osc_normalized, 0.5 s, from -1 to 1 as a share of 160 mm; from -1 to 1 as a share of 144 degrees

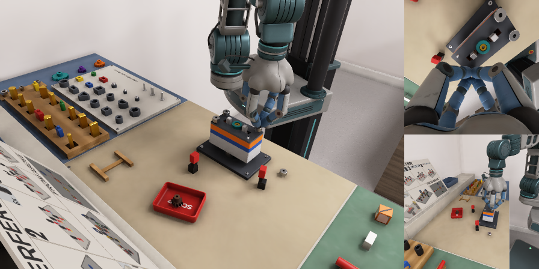R 328 361 131, 0 0 -100, -93 -38 0, 5, tips 0 -12 156, 11 0 157, 0 12 157, -11 0 157. Base. Camera 740 841 537, -38 -71 -60, -89 45 3

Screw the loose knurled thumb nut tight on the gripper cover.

[-0.003, 0.003, -0.071, 0.001, -0.001, -0.077, 1.00, 0.000, 0.000, 0.000, 0.000, 0.000, 0.000, 0.000, 0.000, 0.000, 0.000, 0.000, 0.000, 0.000, 0.000, 0.000]
